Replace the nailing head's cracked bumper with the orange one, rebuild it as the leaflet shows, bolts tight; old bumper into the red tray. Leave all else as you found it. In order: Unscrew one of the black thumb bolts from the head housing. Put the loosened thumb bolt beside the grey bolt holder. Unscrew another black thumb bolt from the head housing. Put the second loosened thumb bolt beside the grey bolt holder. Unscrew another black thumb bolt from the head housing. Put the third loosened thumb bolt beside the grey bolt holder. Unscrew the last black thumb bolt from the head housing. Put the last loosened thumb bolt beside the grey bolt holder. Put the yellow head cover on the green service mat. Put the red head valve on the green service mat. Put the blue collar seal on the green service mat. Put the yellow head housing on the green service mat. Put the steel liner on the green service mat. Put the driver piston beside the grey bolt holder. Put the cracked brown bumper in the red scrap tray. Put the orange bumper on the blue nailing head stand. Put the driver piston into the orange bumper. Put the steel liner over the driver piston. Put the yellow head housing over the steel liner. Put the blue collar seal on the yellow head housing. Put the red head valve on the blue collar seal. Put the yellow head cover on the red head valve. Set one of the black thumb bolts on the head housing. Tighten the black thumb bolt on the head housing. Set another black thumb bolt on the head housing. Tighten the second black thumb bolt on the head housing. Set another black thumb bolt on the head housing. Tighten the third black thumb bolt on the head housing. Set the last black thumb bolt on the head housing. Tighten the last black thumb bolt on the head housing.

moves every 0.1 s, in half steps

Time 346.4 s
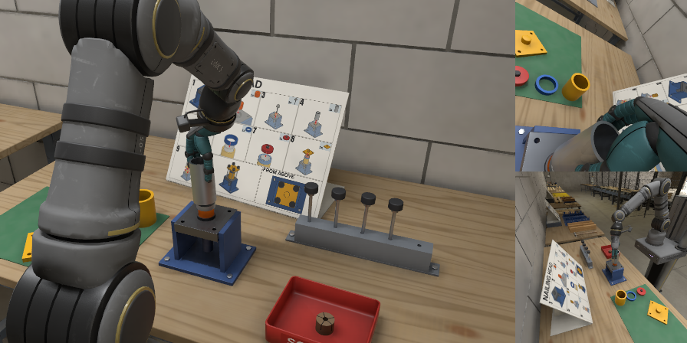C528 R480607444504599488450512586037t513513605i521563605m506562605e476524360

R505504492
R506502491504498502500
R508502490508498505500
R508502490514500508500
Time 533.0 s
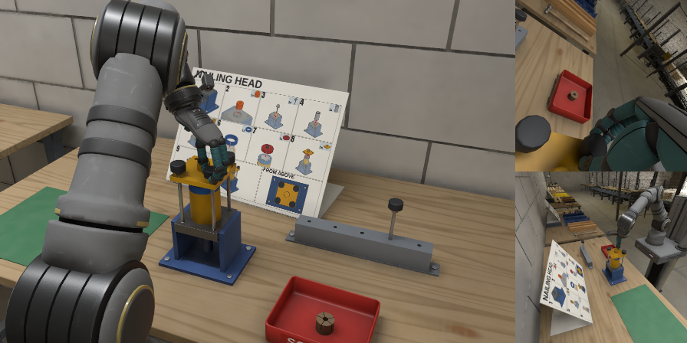C528 R485600431500600500565500424022t513522605i520557606m505555605e475534374

R504498502500396500500i500501500m500501500
R502498503500372500500t500498500i500502500m500502500
R501498502500364500500t500498500i500502500m500502500
R502498499500362500500t500496500i500504500m500504500
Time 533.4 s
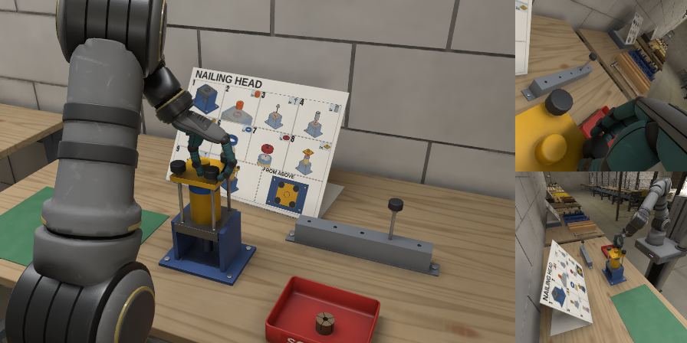C528 R485600431500600500599500488027t513519605i520559606m505558605e473525362

R501498497500362500500
R501500497500362500500t500498500
R499500498500366500500
R500500500501382502500m501500500
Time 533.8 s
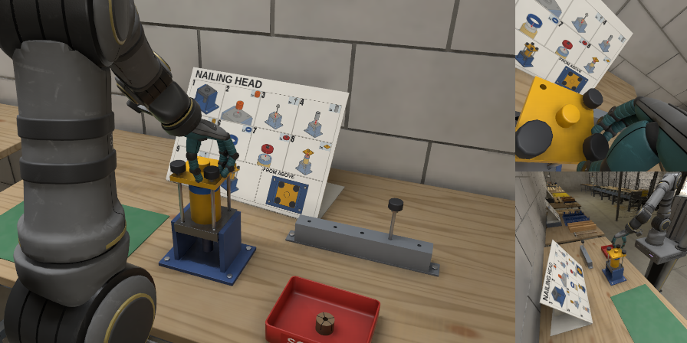C528 R485600431500600499576501565032t513517605i520562606m505561605e469518344

R501498502501402502500
R504498502501416502500i500499500
R504496502503422501500
R506498501503426501500
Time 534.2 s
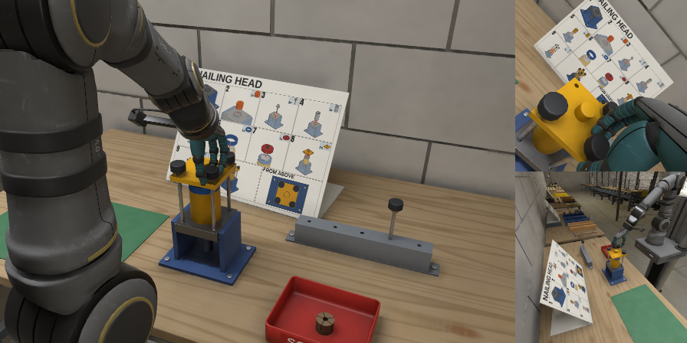C528 R485600430500600499534501594032t513517605i520561606m506561605e467517337

R504496502503430501500
R504498502500430500500
R501500502500422500500t500501500
R502498503501408502500
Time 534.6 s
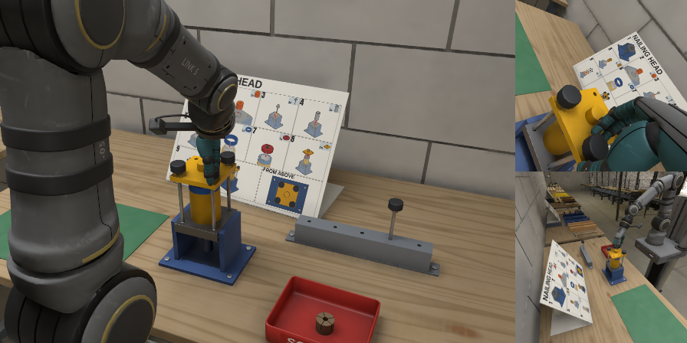C528 R485600430500600499498501600031t513517605i520561606m506561605e469517338

R499498503501392502500
R500498504503378501500
R499500503503368501500
R501500502501362502500
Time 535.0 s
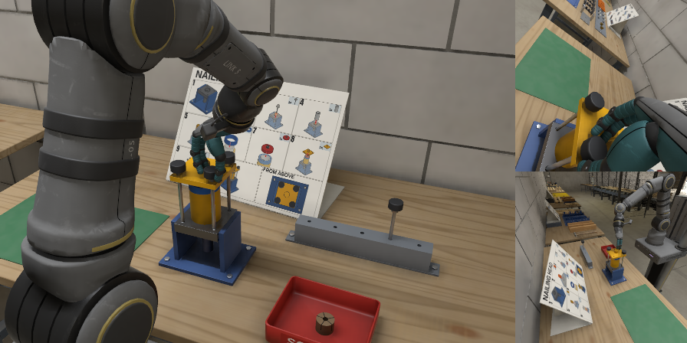C528 R485600431501600500428500570030t513518605i520561606m506561605e476519348

R503500501498362501500e570550589
R502500499498362501500
R503500498498362501500
R502502499500362500500
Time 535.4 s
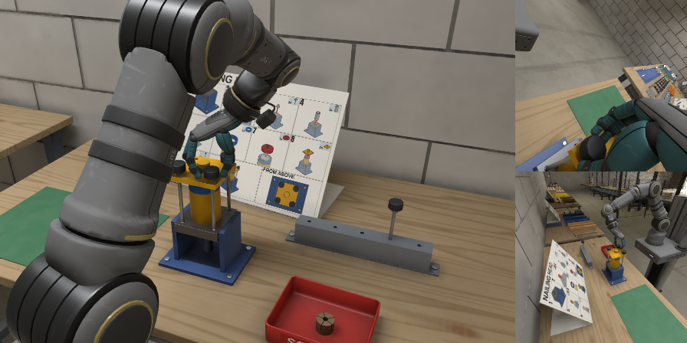C528 R485599431500600501400500494030t513518605i520561606m506561605e487528363

R502502499500366500500
R502500499499382498500
R502500499497406499500
R502500499499442498500
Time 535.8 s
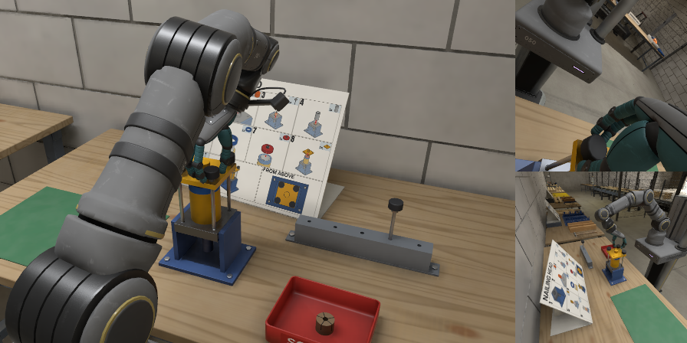C528 R485600431499600500425500433030t513518605i520561606m506561605e489538374

R500500500
hold
hold
Rt500501500i500498500m500499500
Rt500505500i500493500m500495500
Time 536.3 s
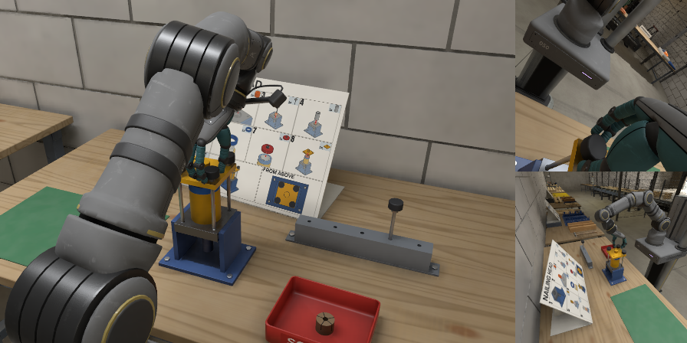C528 R485600431500600500430500428030t513518605i520560606m506561605e488540376

R502500499500502500500
R502500499500508500500t500505500i500493500m500495500
R502500499500516500500t499500500i500498499m500495500
R503500501500538500500t500503499i499495498m500499499
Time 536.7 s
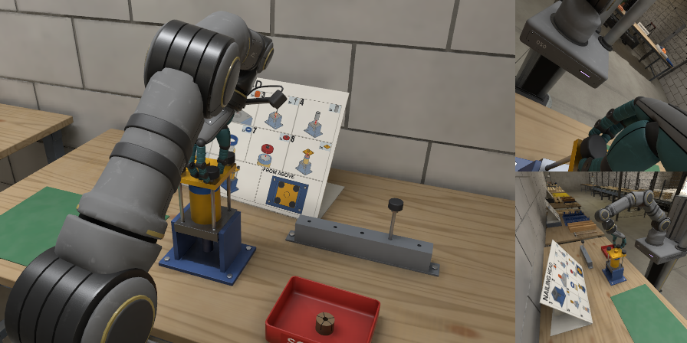C528 R485600431500600500427500431023t513520605i521556606m506556606e488539375

R503500501500564500500t501510497i499493498m500497498
R501498502500596500500t502517495i498490497m499494497
R500498500500622500500t503518495i498489497m499492497
R500498500500638500500
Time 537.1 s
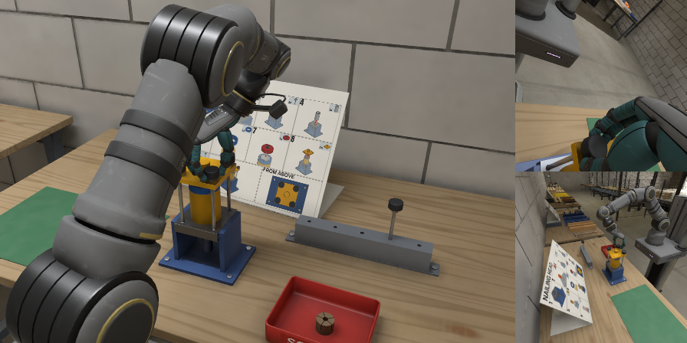C528 R485600431501600500404501474021t512522604i520555606m505555605e489533368

R500498500501644502500
R502498499501644502500m500494498
R502498499501644502500t503517495
R500498500500644500500
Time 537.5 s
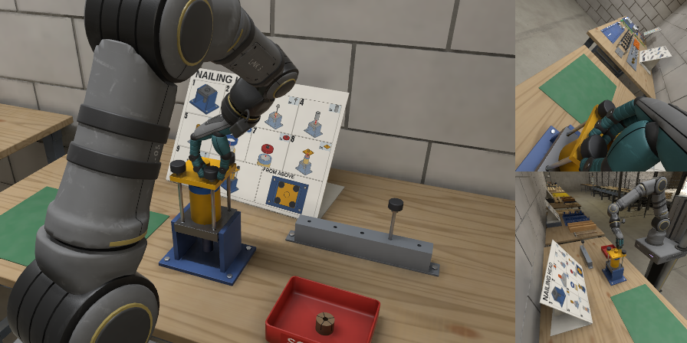C528 R485600431500600500417500556020t512521604i520555606m505554605e482522352

R500498500500642500500
R500498500500622500500
R501500497500600500500
R499500498500584500500
